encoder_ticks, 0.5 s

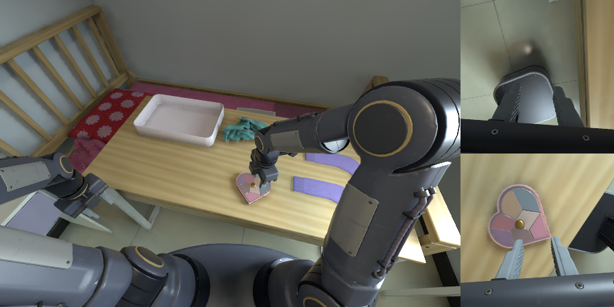R joints -38 33 -21 114 -11 41 -82, 392 -94 141, 0 0 -100, -94 -33 -1, 36. L joints 57 1 17 123 -22 44 -143, 261 418 162, 0 0 -100, 89 -46 0, 43. Torso joints 542. Base. Camera 46 3 748, 60 2 -80, 3 -100 0
1620,2426,1806,3348,1921,2517,1119,36,2698,2063,2238,3451,1794,2553,418,43,542,0,0,2048

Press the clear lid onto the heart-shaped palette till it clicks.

1616,2418,1806,3351,1919,2525,1122,36,2698,2063,2238,3451,1794,2552,418,43,542,0,0,2048
